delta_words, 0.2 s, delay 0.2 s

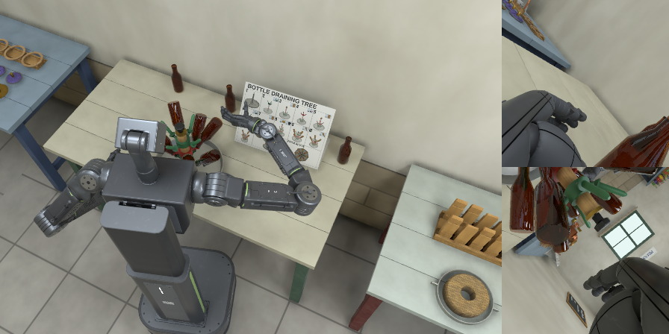R -82 1353 1155, -26 -6 96, -95 19 -24, 79, tips 12 -7 104, 18 84 106, 4 85 106, -11 86 103, -23 83 88. L -595 1655 1133, 71 7 70, 70 0 -71, 81, tips 13 10 103, 18 -86 105, 3 -89 106, -11 -89 102, -24 -87 86. Base. Camera 1727, -1 84 54, 100 1 0

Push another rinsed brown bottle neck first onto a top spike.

R right 0t500500500i500502500m500500500r500500500l500502499 L right 46 down 4 away 46 close 10t500494502i500504501m500509499r500509500l501507504 B500500500
